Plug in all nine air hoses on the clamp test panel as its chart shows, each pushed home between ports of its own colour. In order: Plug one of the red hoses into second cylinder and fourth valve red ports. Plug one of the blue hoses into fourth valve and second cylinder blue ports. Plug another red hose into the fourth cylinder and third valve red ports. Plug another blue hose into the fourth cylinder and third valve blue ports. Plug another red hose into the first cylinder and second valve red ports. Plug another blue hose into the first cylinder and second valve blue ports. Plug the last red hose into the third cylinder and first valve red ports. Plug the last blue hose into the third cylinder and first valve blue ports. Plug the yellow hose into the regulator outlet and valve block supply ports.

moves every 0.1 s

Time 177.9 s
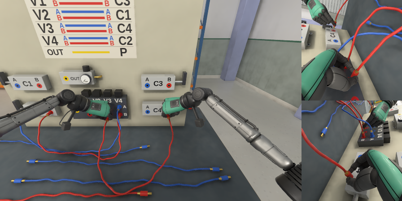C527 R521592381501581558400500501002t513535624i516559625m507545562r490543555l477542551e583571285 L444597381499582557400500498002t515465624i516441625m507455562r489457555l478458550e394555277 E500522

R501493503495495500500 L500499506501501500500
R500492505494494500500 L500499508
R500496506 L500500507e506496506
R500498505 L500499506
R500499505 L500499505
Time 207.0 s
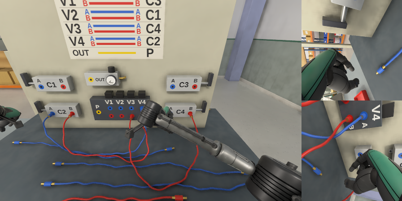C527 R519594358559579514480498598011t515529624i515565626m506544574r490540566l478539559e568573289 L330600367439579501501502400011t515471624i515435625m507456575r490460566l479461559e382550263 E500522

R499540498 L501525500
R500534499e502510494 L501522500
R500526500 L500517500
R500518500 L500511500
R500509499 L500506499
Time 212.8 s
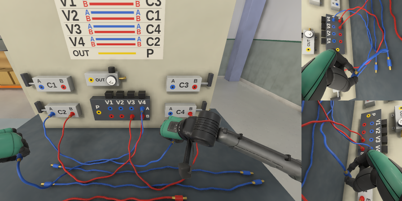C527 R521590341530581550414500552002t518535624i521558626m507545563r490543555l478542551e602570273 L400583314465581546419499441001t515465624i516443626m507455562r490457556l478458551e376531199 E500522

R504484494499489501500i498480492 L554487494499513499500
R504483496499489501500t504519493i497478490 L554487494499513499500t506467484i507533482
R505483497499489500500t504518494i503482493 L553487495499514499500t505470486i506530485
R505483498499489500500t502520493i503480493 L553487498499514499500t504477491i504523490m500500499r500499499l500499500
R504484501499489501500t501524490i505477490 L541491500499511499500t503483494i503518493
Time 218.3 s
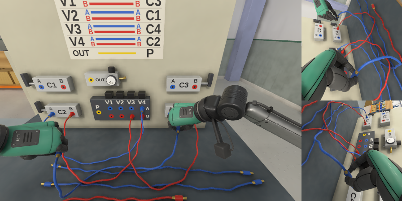C527 R524576341512582555402500521002t517535624i518558626m507545563r490543555l478542551e609562269 L434575312481583553406500467002t515466624i516442626m507455563r489457555l478458550e372534212 E500522

R506485496500498500500 L518487509500503500500
R509476495499497500500 L529481515500505500500
R511472496499496500500 L537477519500505500500
R511476504499496500500t503519493i501479492 L541476522500506499500
R509486513499496500500t503518493i501480492 L542478523500506499500
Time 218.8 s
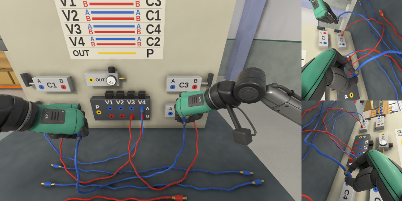C527 R528565340509583556401500516002t517535624i517558626m507545563r490543555l478542551e611558269 L450566320486583554403500475002t515466624i516442626m507455563r489457555l478458550e372541236 E500522

R504503521500496500500i502481493 L542483525500506500500t502479492i504520492e518509563
R499517525500496500500t502517494 L542490528500506500500t502476490i504523490
R496525526500496500500t502521492i504478491 L537500533500506500500t503472488i504527487
R495525525500497500500t502524490i505474488 L530510538500506499500t506470486i502530484
R495524525500497500500t502528488i506471486e490507509 L521518541501506499500t509468485i504534482
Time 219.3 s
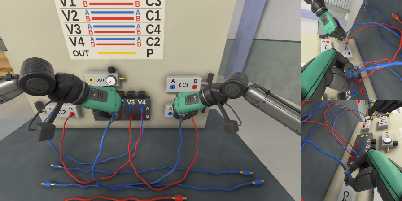C527 R528572351505583556400500509002t518535624i516558626m507545563r490543555l478542551e606561273 L469562335491583554401499484000t511464623i518442626m507455563r489457555l478458550e383546265 E500522

R495523526500496500500t502531485i506467483 L513523543501506500500t511465482i506536479
R496522527500496500500t503534483i508465481 L507526545501506500500
R496521528500496500500t503536481i508464479 L504527545500506499500i507535480
R497521528501497500500t503535482 L502528545501505499500e520510518
R497519528501498500500 L500527545501503500500e521508517
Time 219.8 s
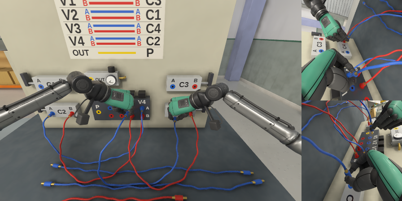C527 R526585367501583555400501502001t518536624i516558626m507545563r490543555l478542551e598564279 L475575360498584555400500496000t511464623i516443626m507455563r489457555l478458550e395552278 E500522

R498516526 L499523541t512464482
R498513523 L499519536
R499510517 L498514528501500499500
R499506512 L498509519
R500502506t501532484i507466481 L498505510501500500500
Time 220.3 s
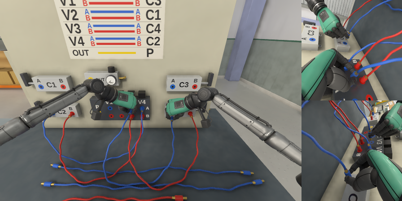C527 R525592377501583555400500501001t518536624i516558626m507545563r490543555l478542551e590566284 L475584377499584555400500498001t512464624i516443626m507455563r489457555l478458550e405555285 E500522

Rt499525489i505473487m500500499 Lt511467483i506533482
Rt498517494i503480492l500500499 Lt510474489i504525489m500500499
Rt499516494i503481492 Lt509481493i502517493
Lt506482494
Rl500500501 Li503517494
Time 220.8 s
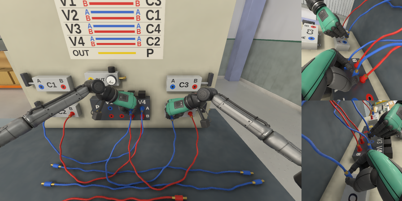C527 R525592378501583556400500501002t515534624i516558626m507545562r490543555l478542550e590566284 L475585378499583555400500498002t520465624i516442626m507455562r489457555l478458550e406556285 E500522

Lt500482494
hold
hold
hold
R500498503497502501500 L499497503503503500500
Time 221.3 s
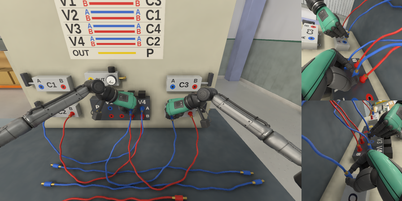C527 R525592378501583556400500501002t515534624i516557626m507545562r490543555l478542551e590566284 L475585378499583555400500498002t519465624i516442626m507455562r489457555l478458550e406556285 E500522

R500497507495504501500 L498496506505507500500
R500497507 L498497505t500482494i503519493m500500501
R499499506
R500499505
R500499505500500501500t502518494i503482493m500500501
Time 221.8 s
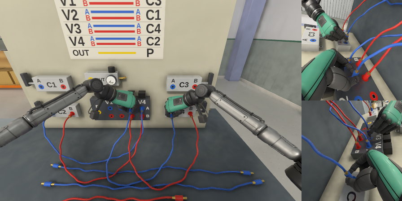C527 R525592381502586552400500505002t515534624i516557626m507545562r490543555l478542551e587564286 L475584380502581559400500504002t518465625i516442626m507455563r489457555l478458550e406556285 E500522

hold
Lt500482493
Rt502522491i504479491
Rt503526490i505475489
Rt503529487i505472486
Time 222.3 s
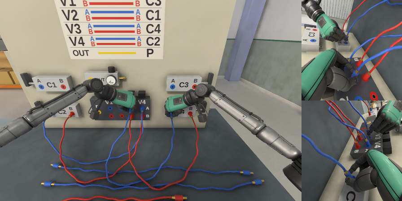C527 R524591382501586552400499505002t515534624i516557626m507545563r490543555l478542551e586564287 L475584380502581559400500504002t516465624i516442626m507455563r489457555l478458550e406556286 E500522

Rt504532485i507469484
Rt504535483i507466482
R500500501t504533485i506467483 L500500500
R501500502t504534483i507466481 L501501500
R501500503t505536481i508464479 L501502502
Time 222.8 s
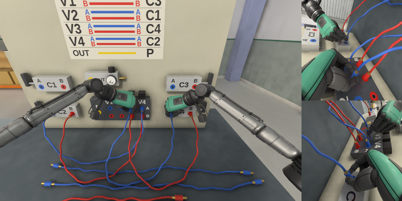C527 R525592382501586552400499504001t515535624i516557626m507545563r490543555l478542551e586564287 L475584380502581559400500504002t516465624i516442626m507455563r489457555l478458550e407556286 E500522

L501502504
L500501506
L500500506
L500499504
hold
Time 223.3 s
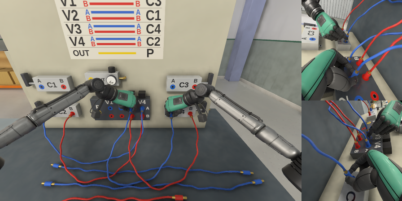C527 R524592383501586552400499504001t516536624i516558626m507545563r490543555l478542551e586564287 L475584382502581559400500504002t516465624i516442626m507455563r489457555l478458550e408556287 E500522

L500500502t501481492i503521491
Lt501482493i503519492
Lt501480492i504521491
Lt502476491i504523490
R501500500t503535482 Lt503471487i506528486
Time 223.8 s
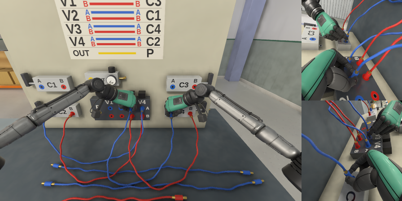C527 R524591383501586552400499504001t516536624i516558626m507545563r490543555l478542551e586564288 L475584383502581559400500504002t516466624i516442626m507455563r489457555l478458550e409556287 E500522

R501500494 Lt503468485i505532484
R501500491 Lt504465483i506535481
R500500493t504530486i507468483 Lt504464481i507536479
Rt503522491i505475489m500500499l500500499
Rt501516495i503481493
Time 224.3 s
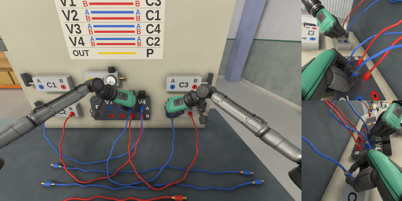C527 R525591380501585552400499505001t515535624i516558626m507545563r490543555l478542551e588565286 L475584383502581559400500504001t516465624i516442626m507455563r489457555l478458550e408556287 E500522

Rt501517494l501500500
hold
hold
R499502502
R498503503
